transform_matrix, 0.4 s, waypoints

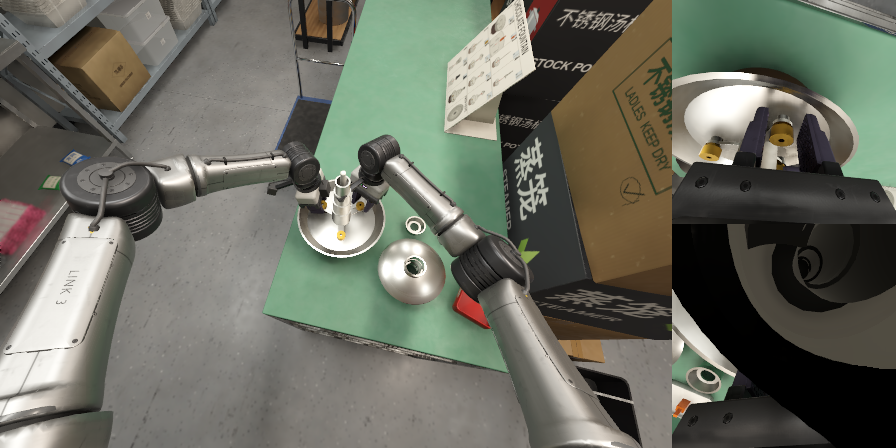R 596 -51 89, -15 11 -98, 58 81 0, 33. L 582 77 89, -2 -19 -98, 100 -10 -1, 33. Base. Camera 221 4 716, 43 3 -90, 6 -100 0
right matrix: -0.797 0.584 -0.152 0.596 0.573 0.812 0.113 -0.051 0.189 0.003 -0.982 0.089; gripper: 0.033
left matrix: 0.093 0.995 -0.024 0.582 0.978 -0.096 -0.187 0.077 -0.188 -0.006 -0.982 0.089; gripper: 0.033
base: 0.000 0.000 0.000

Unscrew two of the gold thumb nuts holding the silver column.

right matrix: -0.032 0.999 -0.010 0.585 0.981 0.034 0.190 -0.056 0.190 -0.003 -0.982 0.088
left matrix: 0.833 0.528 -0.164 0.592 0.519 -0.849 -0.095 0.071 -0.190 -0.006 -0.982 0.089
